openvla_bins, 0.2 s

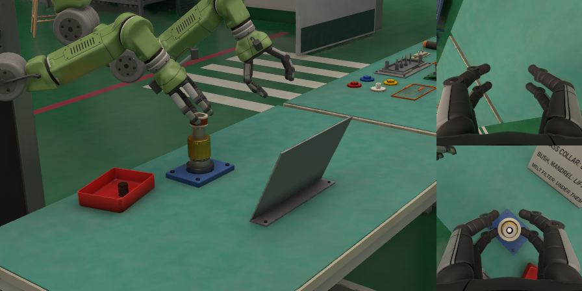R -41 -81 1752, 62 71 33, 10 35 -93, 33, tips 19 -24 146, 18 24 147, -18 26 147, -18 -26 147. L 149 -161 1905, 52 83 23, -85 53 -1, 64, tips 19 40 147, 18 -40 146, -18 -41 147, -18 40 146. Base. Camera 700, -3 -94 -35

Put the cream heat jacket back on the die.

127 131 129 128 128 128 67 128 128 128 128 128 128 128 127 128 128 129 128 128 128 128 128 128 128 131 128 128 128 128 128 128 128 128 128 128 128 128 128 128 128
